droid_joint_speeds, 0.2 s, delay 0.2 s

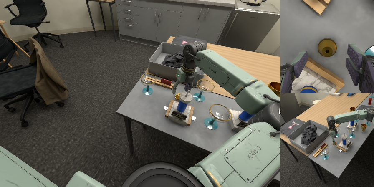R joints 43 94 -88 92 -86 92 12, 773 33 823, 0 0 -100, 61 -79 0, 70. Torso joints 610. Base. Camera 227 34 1338, 61 29 -74, 43 -90 0

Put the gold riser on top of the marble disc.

[0.00, -0.09, -0.11, -0.01, -0.09, -0.10, -0.01, 0.42, 0.000, 0.000, 0.000, 0.00]
